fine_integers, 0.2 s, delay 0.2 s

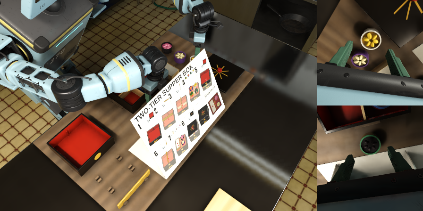R 569 3 107, 1 0 -100, 17 98 0, 74. L 611 335 108, 0 1 -100, 34 -94 -1, 74. Base. Camera 916 -600 1000, -28 51 -81, 88 48 0
56938,276,10667,2729,31225,10,7410,61062,33471,10838,-30831,-5475,-36,7400,0,0,0

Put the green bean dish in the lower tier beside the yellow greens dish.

56919,251,10049,2788,31248,50,7410,61093,33469,10821,-30831,-5475,-33,7400,-3,2,0
